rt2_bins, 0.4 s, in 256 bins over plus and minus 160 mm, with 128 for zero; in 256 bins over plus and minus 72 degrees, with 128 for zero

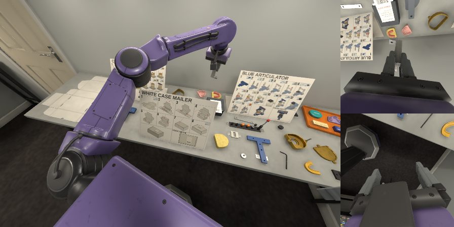R 401 -400 254, 0 1 -100, 71 -71 0, 94. L 722 103 354, 48 -3 -88, 7 100 0, 17. Base. Head 29 52. Camera 116 36 674, 54 30 -79, 49 -87 0

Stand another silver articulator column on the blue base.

0 128 128 128 128 128 128 0 133 201 146 128 128 110 255 128 128 128 128 128
